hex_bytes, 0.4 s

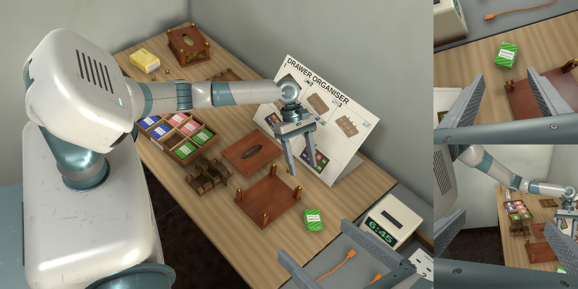R 173 624 290, -49 34 80, 87 14 48, 128. L 283 1037 743, 25 80 -55, -88 -4 -47, 70. Base. Camera 1205, 0 78 63, 100 0 0

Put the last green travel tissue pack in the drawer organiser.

7FC7FD7F980080080000090B7EBC8663B820AD6745800800800
